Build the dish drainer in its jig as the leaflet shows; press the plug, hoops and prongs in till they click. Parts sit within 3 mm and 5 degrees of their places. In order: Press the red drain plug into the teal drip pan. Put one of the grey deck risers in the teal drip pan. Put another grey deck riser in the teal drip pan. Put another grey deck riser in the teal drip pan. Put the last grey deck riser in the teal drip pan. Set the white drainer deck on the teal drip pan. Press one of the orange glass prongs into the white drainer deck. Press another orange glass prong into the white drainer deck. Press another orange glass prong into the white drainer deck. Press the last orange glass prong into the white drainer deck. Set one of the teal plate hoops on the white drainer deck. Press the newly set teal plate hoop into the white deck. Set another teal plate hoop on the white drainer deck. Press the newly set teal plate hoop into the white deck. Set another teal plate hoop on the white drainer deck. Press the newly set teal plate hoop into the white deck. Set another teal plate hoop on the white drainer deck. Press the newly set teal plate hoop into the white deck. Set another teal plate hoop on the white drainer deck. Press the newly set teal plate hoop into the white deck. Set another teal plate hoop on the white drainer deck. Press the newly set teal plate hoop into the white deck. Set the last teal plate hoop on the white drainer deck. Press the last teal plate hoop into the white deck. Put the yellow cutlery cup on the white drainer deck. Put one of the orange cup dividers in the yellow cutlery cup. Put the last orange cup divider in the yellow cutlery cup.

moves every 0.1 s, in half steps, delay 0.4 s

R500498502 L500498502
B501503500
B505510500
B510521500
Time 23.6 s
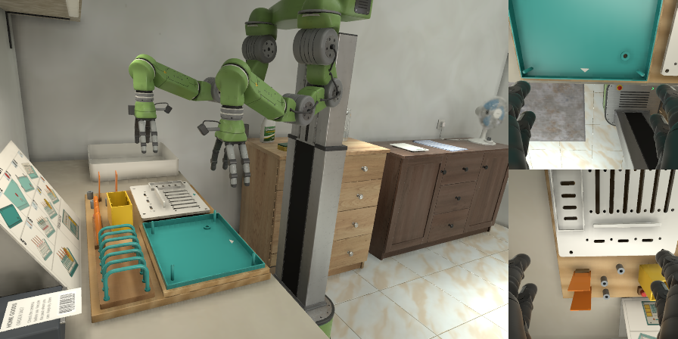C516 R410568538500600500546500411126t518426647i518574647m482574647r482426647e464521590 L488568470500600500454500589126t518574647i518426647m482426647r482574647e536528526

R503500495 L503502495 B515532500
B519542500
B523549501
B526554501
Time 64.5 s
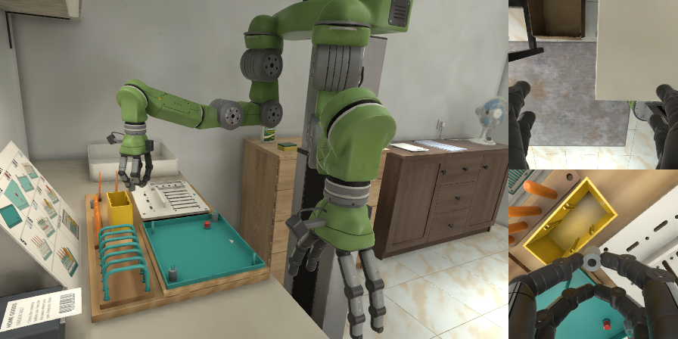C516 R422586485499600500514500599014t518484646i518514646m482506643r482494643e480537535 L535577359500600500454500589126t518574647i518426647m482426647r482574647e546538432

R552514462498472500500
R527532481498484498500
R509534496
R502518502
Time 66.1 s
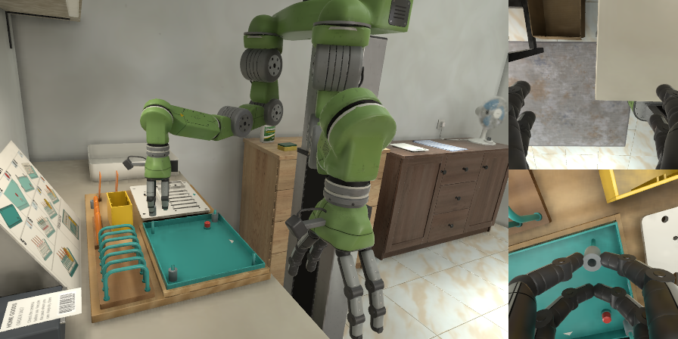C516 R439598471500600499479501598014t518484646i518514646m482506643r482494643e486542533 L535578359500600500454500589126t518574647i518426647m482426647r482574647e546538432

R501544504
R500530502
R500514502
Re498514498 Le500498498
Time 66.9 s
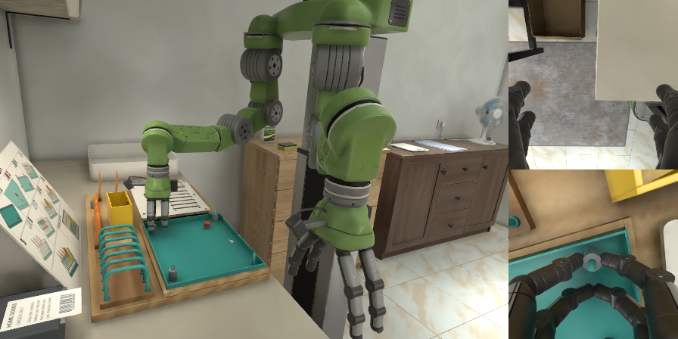C516 R439611471500600498479502598014t518484646i518514646m482506643r482494643e487550534 L535577359500600500454500589126t518574647i518426647m482426647r482574647e546538432

R501498504t501500500i500499500m500499500r500501500
Rt500499500i500501500m500501500r500499500
Rt500499500i500501500m500502500r500498500
Rt500498500i500502500m500502500r500498500
Rt500498500i500503500m500503500r500497500
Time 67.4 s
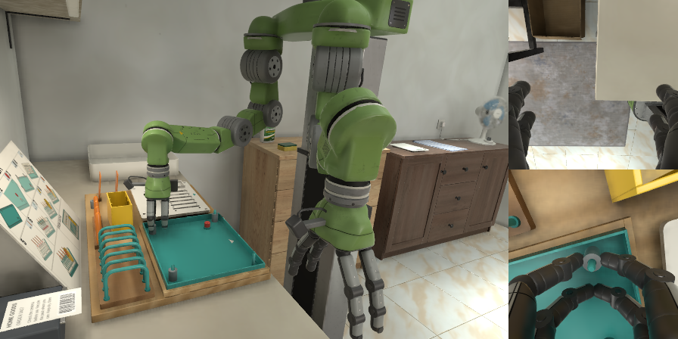C516 R439611471500600498479502598014t519484646i518514646m482507643r482494643e487550534 L535577359500600500454500589126t518574647i518426647m482426647r482574647e546538432

Rt500497500i500504500m500503500r500497500
R500494502i500504500m500508502r500491502
R500470502i500503500m500509502r500490502
R495442505500502500500i500502500m500509502r500491502
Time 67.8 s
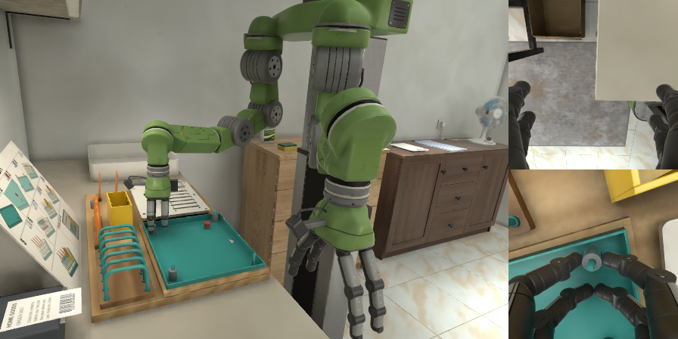C516 R439611472500600498479502598019t519481646i518516646m482509643r482492643e487550534 L535577359500600500454500589126t518574647i518426647m482426647r482574647e546538432

R479418516500508500500r500494501
R458412528502516500500i500501500m500504501r500496501
R432428541502526500500m500502501
R414452552502532500500
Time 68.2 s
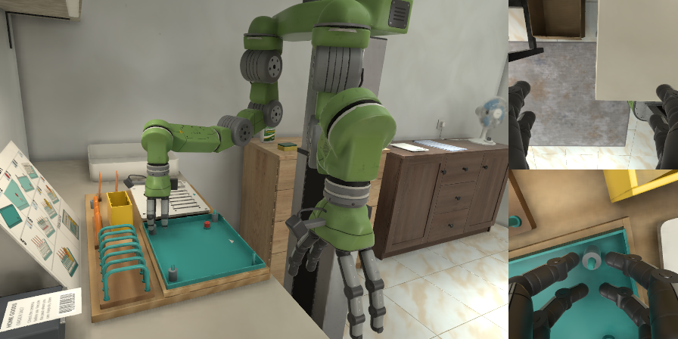C516 R439609472500600498479502598025t519479646i518520646m482515645r482485645e487550534 L535578359500600500454500589126t518574647i518426647m482426647r482574647e546538432

R403472558502536500500
R401482561502536500500
R401488561502536500500
R401488561500536502500
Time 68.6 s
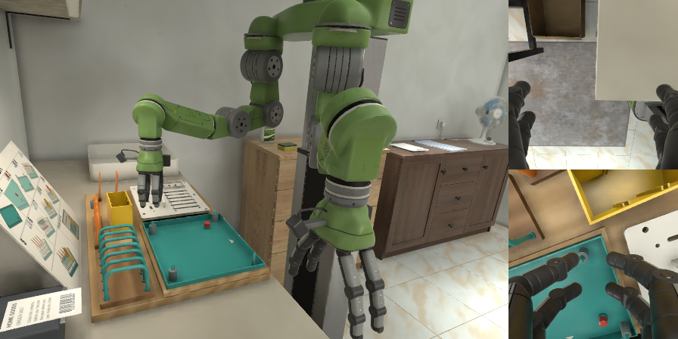C516 R431593476500600498489502599027t519479646i518521646m482521646r482479646e483542533 L535577359500600500454500589126t518574647i518426647m482426647r482574647e546538432

R401488561500538502500
R401492561502538502500
R403504560502536502500
R407522558500534502500
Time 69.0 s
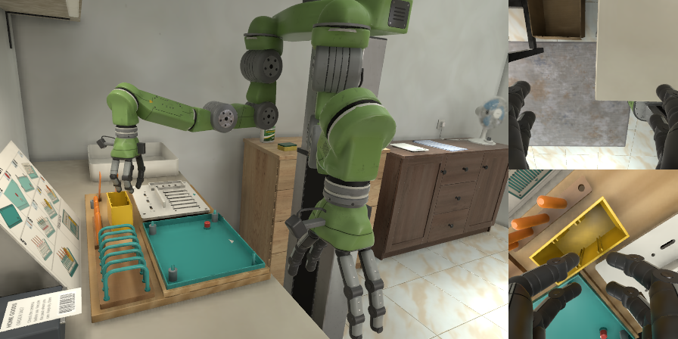C516 R407588490501600499518501598027t519479646i518522646m482522646r482478646e468538533 L535577359500600500454500589126t518574647i518426647m482426647r482574647e546538432

R427552546500528502500
R451576531500518502500
R477576516
R493558505499504504500
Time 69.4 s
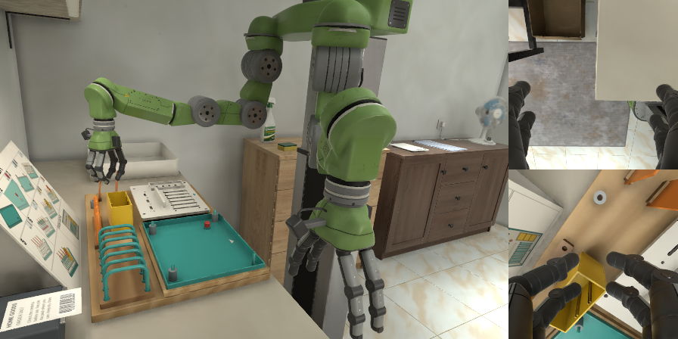C516 R387588502501600500544500590027t519479646i518522646m482522646r482478646e454535535 L535577359500600500454500589126t518574647i518426647m482426647r482574647e546538432

R502532500
hold
hold
hold
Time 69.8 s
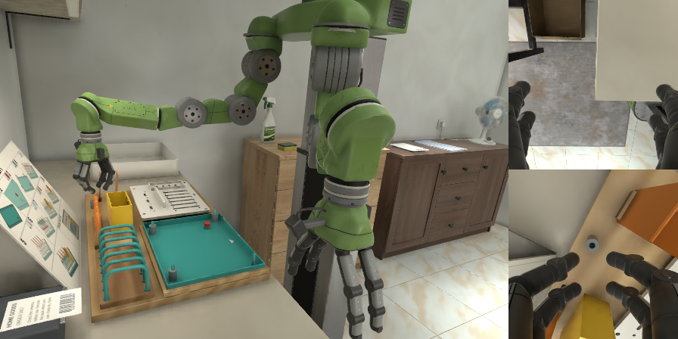C516 R377602507501600500554499584027t519479646i518522646m482522646r482478646e449539535 L535577359500600500454500589126t518574647i518426647m482426647r482574647e546538432

hold
hold
R502514502e498494498
R502528502
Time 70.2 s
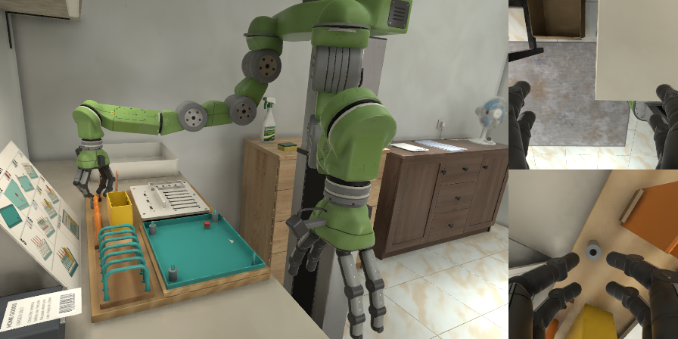C516 R378605507500600500554500584027t519479646i518522646m482522646r482478646e450540536 L535577359500600500454500589126t518574647i518426647m482426647r482574647e546538432

R503532504
R502526502t500502500i500498500m500498500r500501500
R500516502t500504500i500496500m500495500r500504500
R500508502i500496500
Rt500504500i500496500m500495500
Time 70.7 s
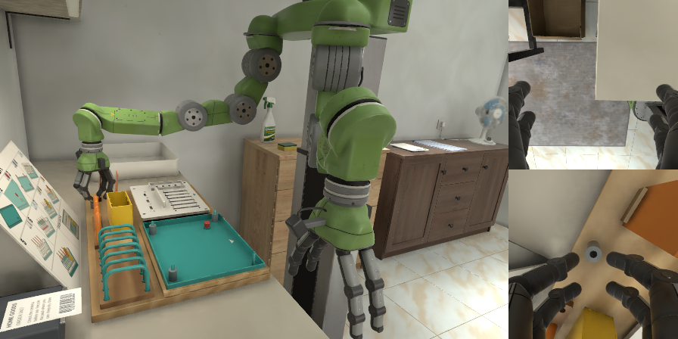C516 R378609507500600500554500584027t519479646i518522646m482522646r482478646e449541535 L535577359500600500454500589126t518574647i518426647m482426647r482574647e546538432

R502500502t500504500i500496500m500496500r500504500
Ri500496500
R502494502t499500500i500499500m500499500r500499500
R502472502t500505498i500491497m500492497r500507498
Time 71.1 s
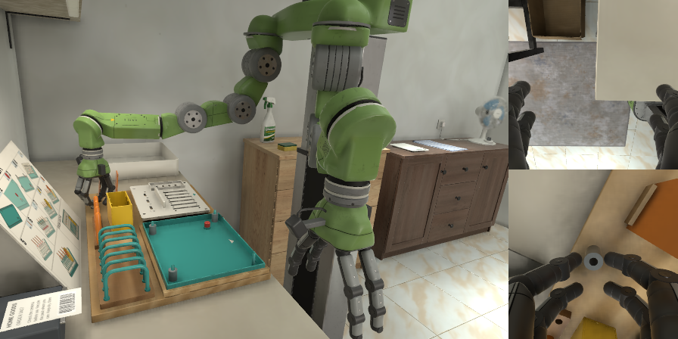C516 R378612507500600500554500584020t519482646i518519646m482518646r482481646e449541535 L535577359500600500454500589126t518574647i518426647m482426647r482574647e546538432

R502444502t500511495i500484493m500485493r500514494
R510416498500498500500t500513495i500481492m500483492r500517493
R523402492t500513495m500489495
R547410477t500512496i500484494m500493498r500507498
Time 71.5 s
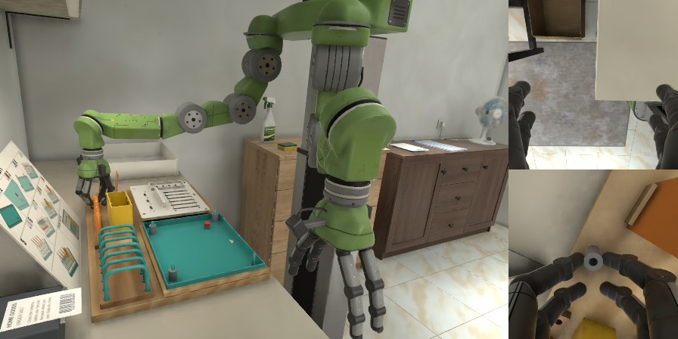C516 R378612507500600500554500584016t519484647i518517647m482515646r482484646e450542535 L535577359500600500454500589126t518574647i518426647m482426647r482574647e546538432

R570430463502496498500t500510496i500485494m500494498r500506498
R589460453502494498500i500486494m500495498r500504498
R599480449500494498500t500508497i500488496m500497499r500503499
R602494449500494498500t500507498i500489497m500499500r500501500
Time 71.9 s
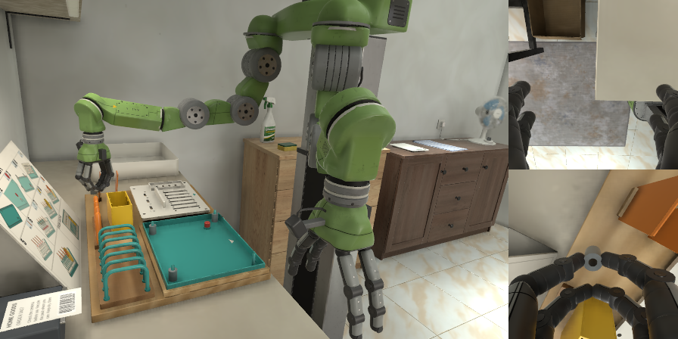C516 R381594506499600500554501584013t518486646i518515646m482505642r482493643e454536535 L535577359500600500454500589126t518574647i518426647m482426647r482574647e546538432

R602496449502494498500t500506498i500491497m500500501r500501500
R600498449502494498500t500505498i500491497m500501500r500499500
R600498447t500505498i500493497m500502500r500498500
R602498447499494496500t500504499i500495498m500503501r500497501
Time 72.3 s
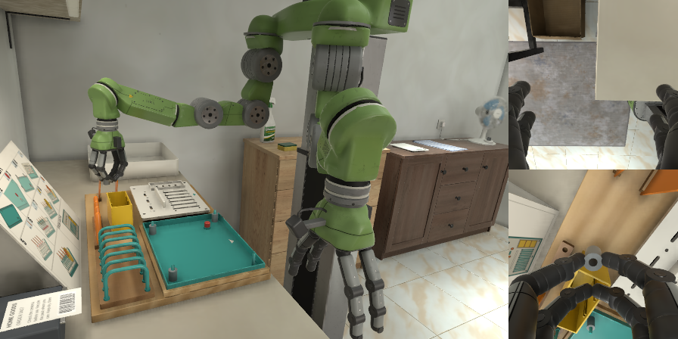C516 R399586496499600499551501586013t519486646i518515646m482505643r482492643e467538534 L535578359500600500454500589126t518574647i518426647m482426647r482574647e546538432

R602498449499494496500t500503499
R602498449500494498500t500504498i500494497m500501500r500499500
R602498447500494498500t500505498i500494498
R600496447500494498500
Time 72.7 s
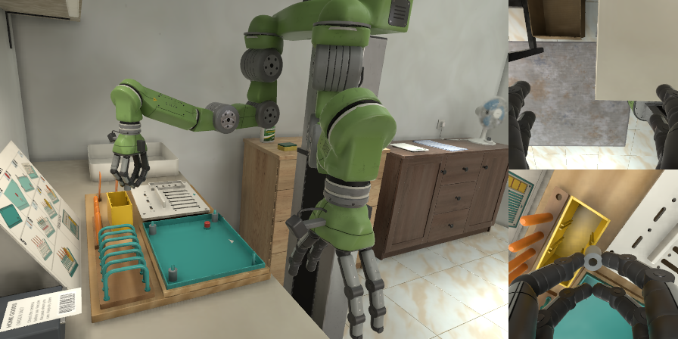C516 R420586484499600500547500588014t519485647i518515646m482507644r482490644e479541533 L535577359500600500454500589126t518574647i518426647m482426647r482574647e546538432

R600496449500494498500t500507497i499491497m500497499r500503499
R600496449t500508497i499489496m500495498r500505498
R600498449500496498500i499488496
R600496449500494498500i499488496m500497499
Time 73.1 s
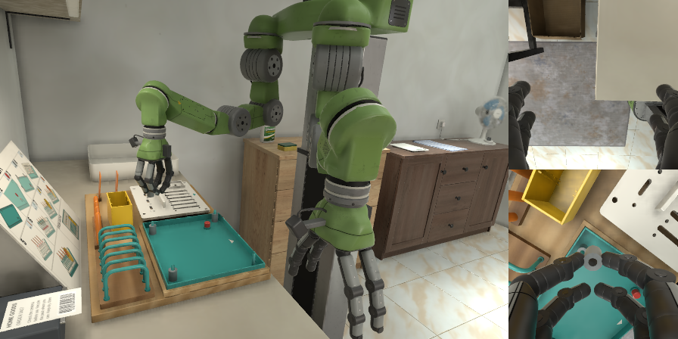C516 R438585475499600500544500590014t519485646i518515646m482508644r482489644e486542533 L535577359500600500454500589126t518574647i518426647m482426647r482574647e546538432

R600496449500494498500i499488496r500502500
R600496449500494498500
R600496449498494498500t500507498i499490497m500499500
R599496449498494498500t500506498i499490497r500501500
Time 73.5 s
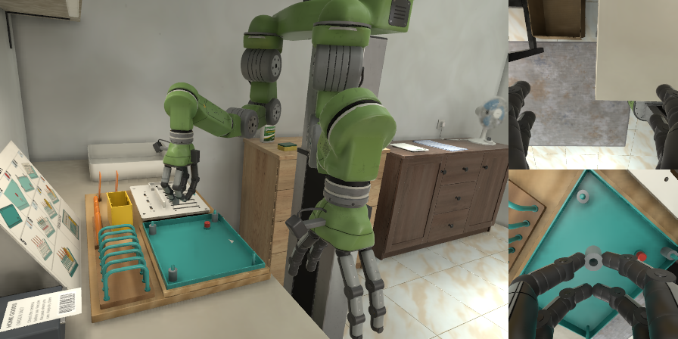C516 R459585463499600500541500591013t519486646i518516646m482505643r482492643e492543530 L535577359500600500454500589126t518574647i518426647m482426647r482574647e546538432

R600494449498494498500i499491497m500500501
R600494449498494498500t500505498i499492497m500501500r500499500
R599496449500494498500t500504499i499494498m500502501r500498501
R595504450i499495498m500503501r500497501
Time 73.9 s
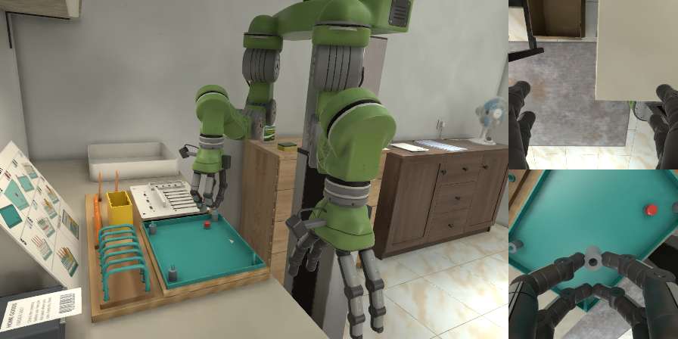C516 R480584452499600501537500593013t519485646i518515646m482506643r482492644e498543524 L535577359500600500454500589126t518574647i518426647m482426647r482574647e546538432

R583512456498496498500t500503499i499495498
R554526474i499496499r500498501
R523536490i499496499m500502501r500498501
R504528501i499496499
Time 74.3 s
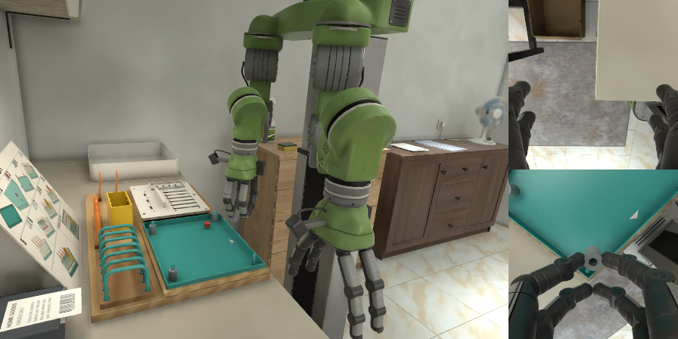C516 R500584441500600501532499595014t519485647i518515647m482507644r482491644e504542515 L535577359500600500454500589126t518574647i518426647m482426647r482574647e546538433

Ri499495498m500501500r500499500
Ri499495499
Ri499495499
R500502502i499494499m500499500r500501500
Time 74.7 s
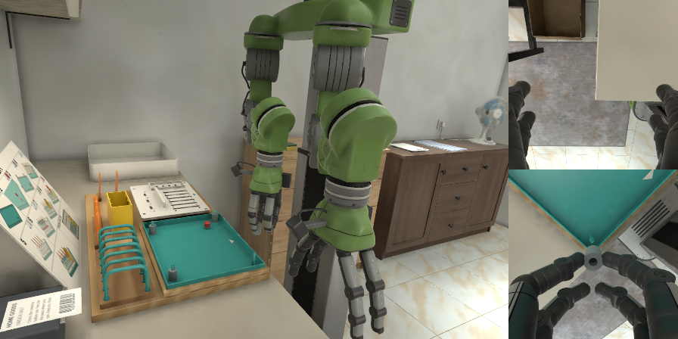C516 R513590435500600501531499595015t519485647i518516647m482509645r482488645e508545510 L535578359500600500454500589126t518574647i518426647m482426647r482574647e546538433

R498514502i499494498
R496528503i499494498
R496538501i499495498
R496538501i499496498m500501500r500499500
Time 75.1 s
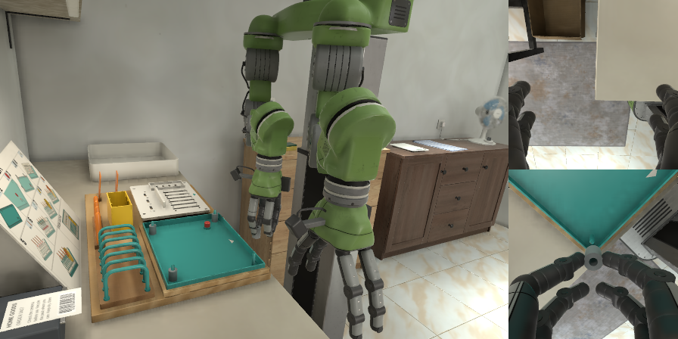C516 R512590435500600500531500595015t519485647i518516647m482510645r482487645e508545510 L535577359500600500454500589126t518574647i518426647m482426647r482574647e546538433

R498532502t500503499i499496498r500498500
R500528502i499496498m500502500
R500536502i499495499m500501500
R500544502t500504498i499494498m500498499r500502499
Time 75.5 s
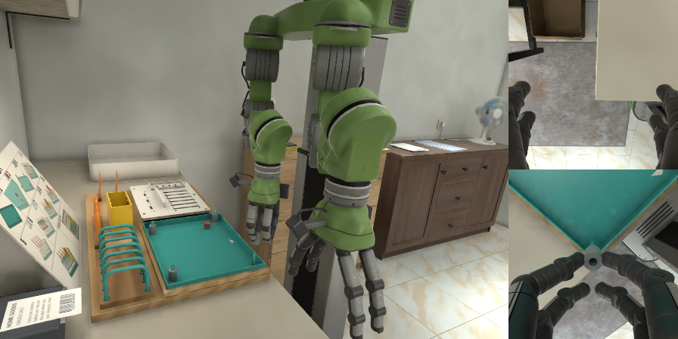C516 R512597434500600500531500595014t519485647i518516647m482509645r482488645e508549510 L535577359500600500454500589126t518574647i518426647m482426647r482574647e546538433

R501546504t500506498i499492498m500496499r500504499
R501538504i499491497
R500522502t500506498i499490497m500496499r500504499
R500506502t500505498i498491497m500499499r500502499
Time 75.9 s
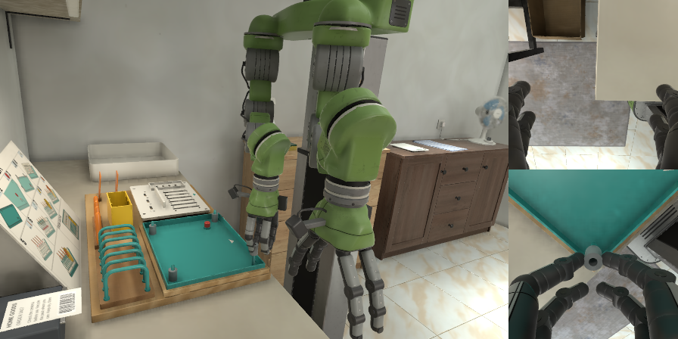C516 R512604434500600500531500595015t519485647i518516647m482511645r482487645e508552511 L535577359500600500454500589126t518574647i518426647m482426647r482574647e546538433

Rt500504498i498493497m500501500r500499500
Rt500503499i498494498m500503501r500498501
Rt500503499i499496499m500502501
R500496502t500501500i500499500m500499500r500501500
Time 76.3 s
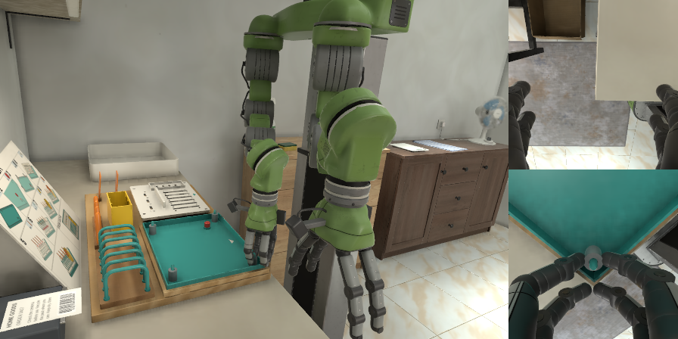C516 R512611434500600500531500595014t519485646i518516647m482506644r482491644e508554511 L535577359500600500454500589126t518574647i518426647m482426647r482574647e546538433

R500494502t500500499i500501500m500499499r500501499
Rt500499500i500501500m500500499r500500499
Rt500498500i500502500m500502500r500498500
Rt500497500m500503500r500497500
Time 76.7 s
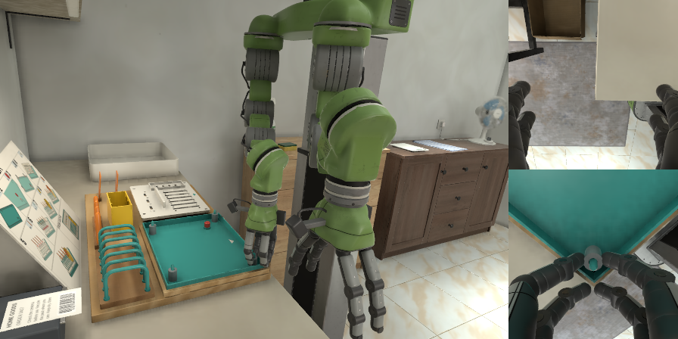C516 R512611434500600500531500595015t519485647i518516647m482508645r482489645e508554511 L535577359500600500454500589126t518574647i518426647m482426647r482574647e546538433

Rt500494500i500505500m500508501r500493501
Rt500496500m500510502r500492502
R501494504t500497500i500503499m500510502r500492502
R501470504r500494501
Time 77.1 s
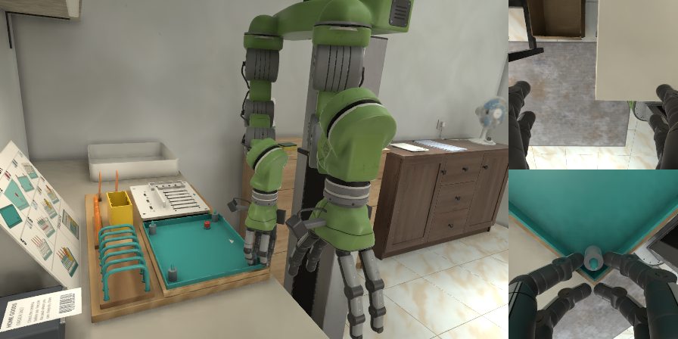C516 R512610434500600500531500595019t519483646i518518647m482509644r482489644e508554511 L535577359500600500454500589126t518574647i518426647m482426647r482574647e546538433

R493446507m500504501 L497498507t500497500i500503500m500503500r500497500
R467442528e487476519 L480500522500506500500t500492500i500509500m500509500r500491500e498502502
R437456554 L459502542500512500500t500488500i500512500m500512500r500488500
R417472570m500501500 L436502563500520502500t500490500i500511500m500511500r500489500
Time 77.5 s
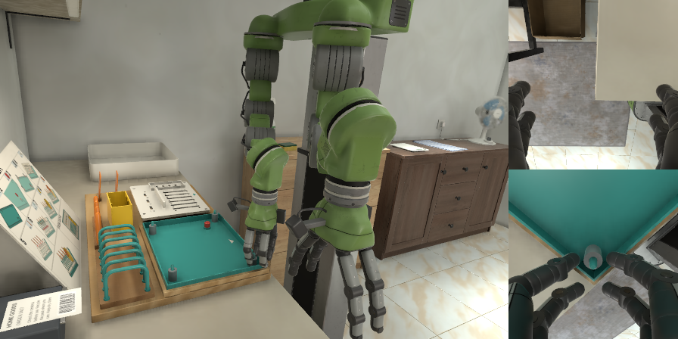C516 R512608435500600500531500595027t519478646i518522646m482519646r482480646e508553511 L535578359500600500454500589126t518574647i518426647m482426647r482574647e546538433

R412484577 L423504577502524502500t500492500i500511500m500511500r500489500
R410486575m500501500 L417504580502524502500t500494500i500511500m500511500r500489500e484510546
R410488573e487500529 L415506581504524501500t500495500i500511500m500511500r500489500e485512541
R412488573e488504521 L417508578504526501500t500494500i500511500m500511500r500489500e486512535
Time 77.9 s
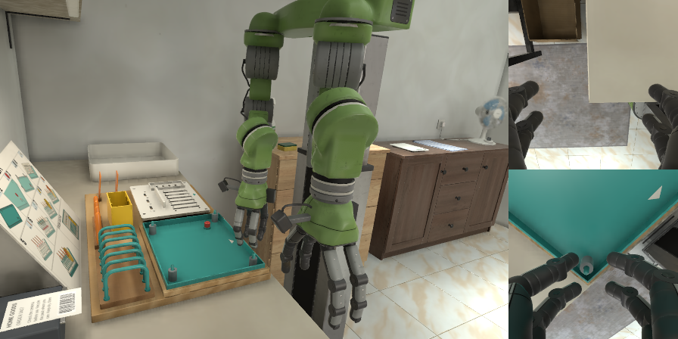C516 R501599443501600499531501595028t519478646i518522646m482521646r482479646e504551520 L527578367500600500461500592108t518562647i518438647m482438647r482562647e544539439

R412488575 L417508578504526501500t500493500i500511500m500511500r500489500e487510531
R412488575e493502530 L417506578504524501500t500492500i500511500m500511500r500489500e487506529
R410488577 L415504581504524501500t500491500i500512500m500512500r500488500
R410488577 L413504581504526501500t500491500i500512500m500512500r500488500
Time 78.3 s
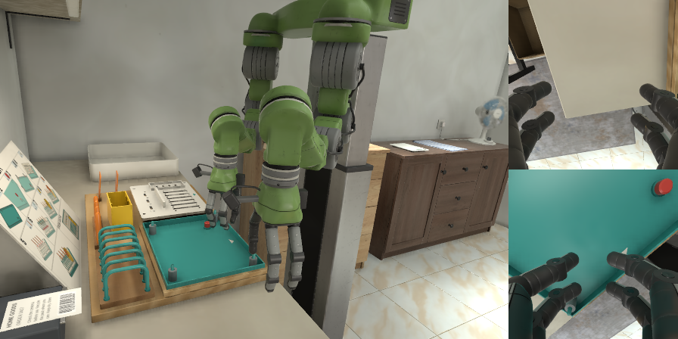C516 R482596458501600500531500595028t519478646i518522646m482522646r482478646e499553531 L510580383500600502479498598087t518555647i518451647m482451647r482549647e541541448

R411486579 L415506581504526501500t500491500i500512500m500512500r500488500
R413488579 L417506580504524501500t500491500i500512500m500512500r500488500
R417488582 L419506582504524501500t500488500i500513500m500513500r500487500e476504511
R422488587 L420504586504526501500t500488500i500511500m500511500r500489500
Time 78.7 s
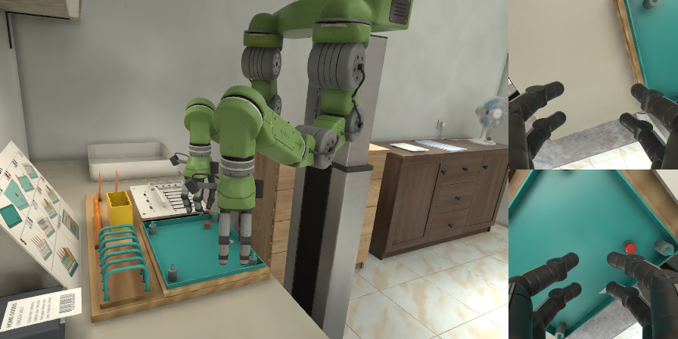C516 R466594471501600499531501595028t519478646i518522646m482522646r482478646e497553538 L494581397500600504494496600066t518545647i518463647m482463647r482537647e539542453

R425488591 L425506589504526501500t500487500i500506500m500506500r500494500
R430488594 L429506592504526501500t500487500i500504500m500504500r500496500
R432486596 L432506594504526501500t500494498i500510497m500510497r500490497
R437486599 L436506595504526501500t500498500i500501500m500501500r500499500e466508514
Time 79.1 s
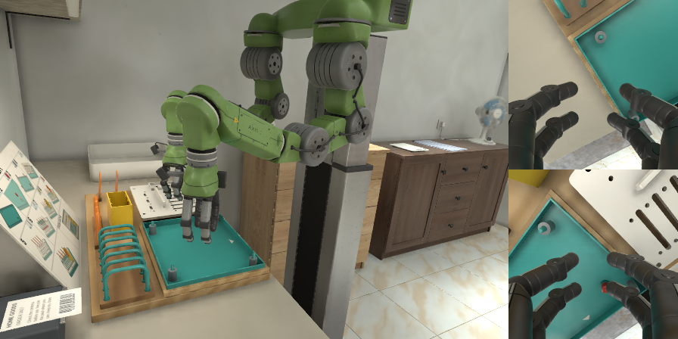C516 R446591490501600499531501595028t519478646i518522646m482522646r482478646e495550546 L475583416502600506515494599035t518530647i518479647m482479647r482521647e533542456

R441488600e491492516 L440506596502524502500t500498500i500499500m500499500r500501500
R446486603e488496514 L443506600502524500500
R450486607e486496515 L448504603504526499500
R455486608e484492515 L452506606504526499500t500499500
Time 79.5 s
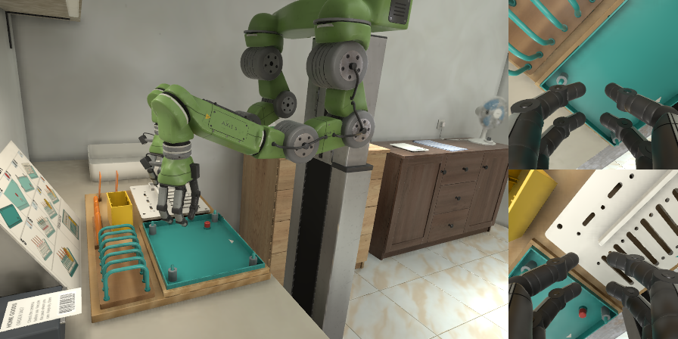C516 R432588509501600499531501595028t519478646i518522646m482522646r482478646e494547550 L460584435504600508533491594017t518520646i518487646m482487646r482513646e527541459

R457488608e480496514 L456506606504526501500e466490527
R459486607e474498515 L461506607504524501500e465482531
R459488609502500502500e469494518 L463506608504524499500
R459486609e465488521 L463506608504524499500
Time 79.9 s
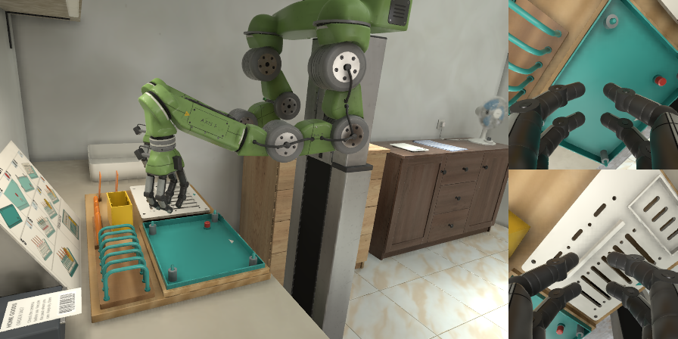C516 R422586528501600499531501595028t519478646i518522646m482522646r482478646e492546552 L450586454506599508548490587018t518517647i518483647m482483647r482516647e521542463

R459486609e462484523 L461506609504526499500
R461486607e460480526 L461506607504526499500
R460486605 L463506606502524500500
R460484605 L463506608504524501500
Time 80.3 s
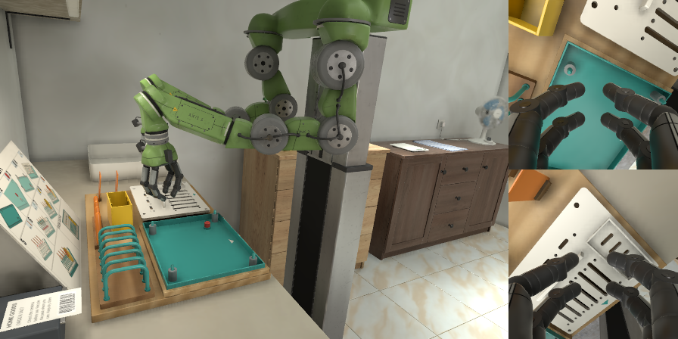C516 R413583551501600499531501595028t519478646i518522646m482522646r482478646e487545556 L441587477509599509562488577018t518517647i518483647m482483647r482517647e513539469

R463486598 L463506606504524501500
R472488578 L463506606504524499500
R481490554 L464508604502524500500
R491494528 L468528591502522502500
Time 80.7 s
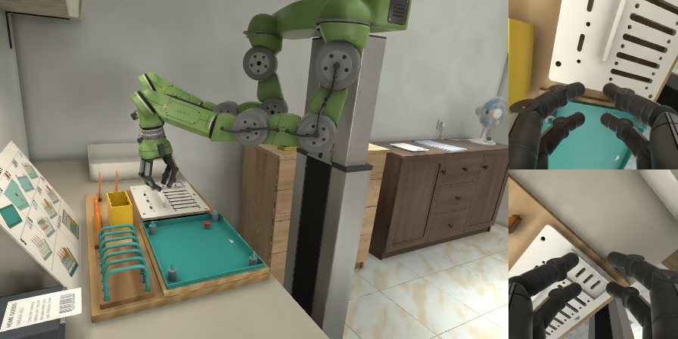C516 R403580576501600499531501595028t519478646i518522646m482522646r482478646e476540563 L432589502512599508576485563018t518517647i518483647m482483647r482517647e499536481

L474550572502518502500
L487558539502510502500
L494550513
L500530498
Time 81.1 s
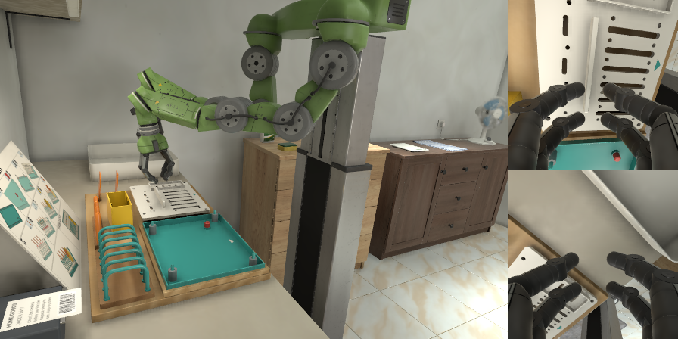C516 R398579588501600499531501595028t519478646i518522646m482522646r482478646e470537567 L425591522516599507585483550018t518517647i518483647m482483647r482517647e490531490

L501510496
hold
hold
hold
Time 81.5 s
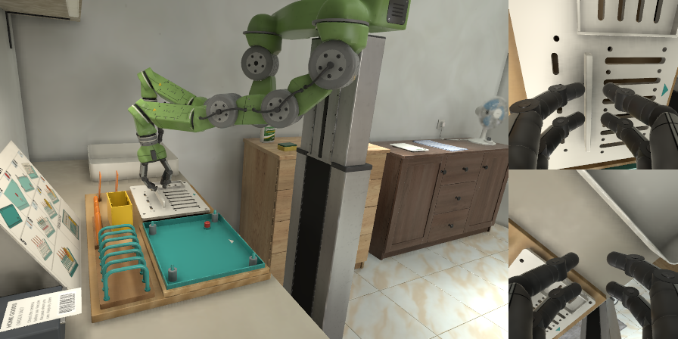C516 R398579588500600500531500595028t519478646i518522646m482522646r482478646e470537568 L422603530517598507588482545018t518517647i518483647m482483647r482517647e483529497

hold
R504496497 L503498495
R505496495 L505498493
hold
hold
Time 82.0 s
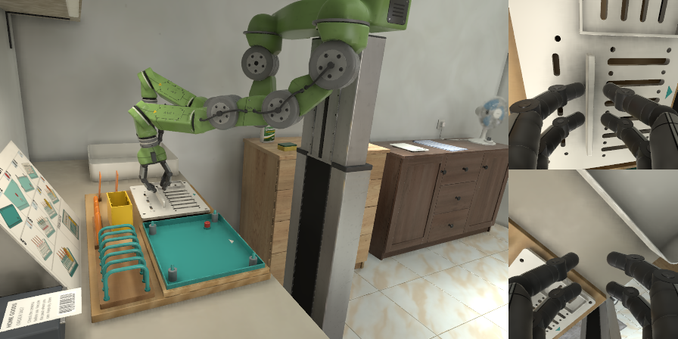C516 R398579588500600500531500595028t519478646i518522646m482522646r482478646e470537568 L422603529516599507588483545018t518517647i518483647m482483647r482517647e484530497

hold
R502498500 L504510501e500508500
L506522501502502500500
L506526499
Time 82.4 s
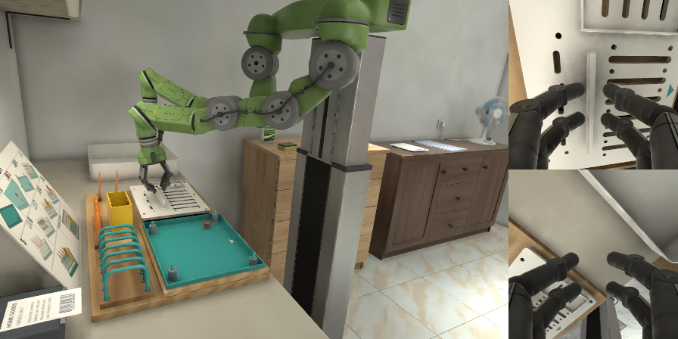C516 R398579588500600500531500595028t519478646i518522646m482522646r482478646e470537568 L422603529515599507588483545018t518517647i518483647m482483647r482517647e484531496

L502520498t500497500i500503500m500503500r500497500
L504516497t500495500i500505500m500505500r500495500
L504508499t500495500i500505500m500505500r500495500
Lt500495500i500505500m500505500r500495500
